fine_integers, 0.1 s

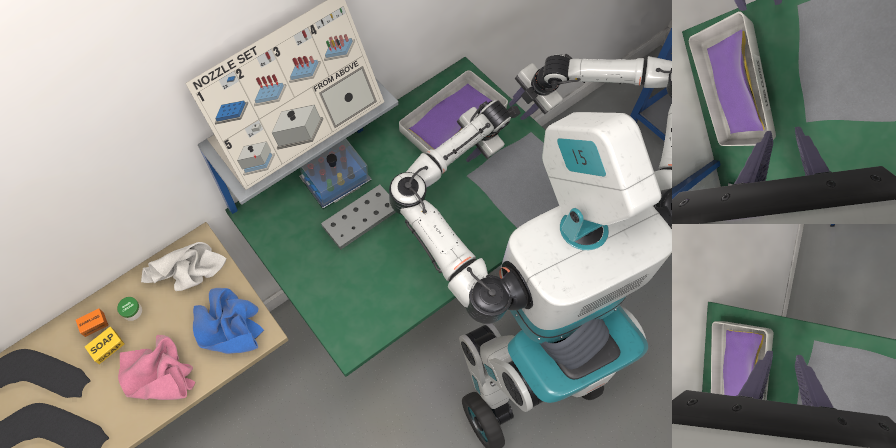R 568 -202 104, 31 7 -95, -93 -20 -32, 41. L 520 7 104, 31 7 -95, -93 -19 -32, 41. Base. Camera -368 665 1763, 45 -13 -88, -43 -90 -9
56850,-20178,10420,-22360,18069,-2981,4087,52002,665,10383,-22321,18139,-2907,4055,0,0,0

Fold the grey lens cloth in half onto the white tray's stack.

53139,-21167,10210,-22887,18724,-2156,4438,48476,-197,10180,-22893,18741,-2082,4355,-1,6,5
